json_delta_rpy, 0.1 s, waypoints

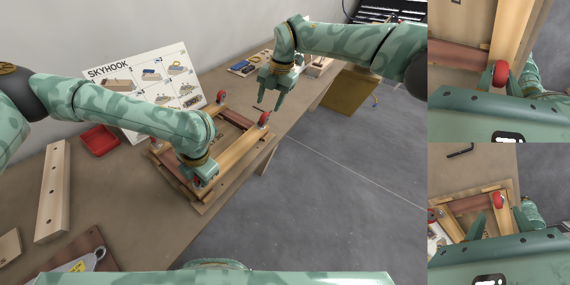R 605 -199 164, 0 0 -100, -69 -73 0, 59. L 350 42 78, 1 -1 -100, -68 -73 0, 28. Base. Head 0 50. Camera 137 0 501, 64 0 -77, 0 -100 0

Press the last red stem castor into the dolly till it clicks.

{"right": {"position": {"x": 0.3, "y": 0.4, "z": -1.1}, "rotation": {"roll": -0.4, "pitch": -0.4, "yaw": -0.6}}, "left": {"position": {"x": -0.1, "y": 0.7, "z": -1.1}, "rotation": {"roll": 0.8, "pitch": 0.5, "yaw": 0.4}, "grip": 0.17}, "base": {"forward": 0.1, "left": 0.0, "turn_left": 0.0}, "head": {"pan": -0.4, "tilt": -0.7}}
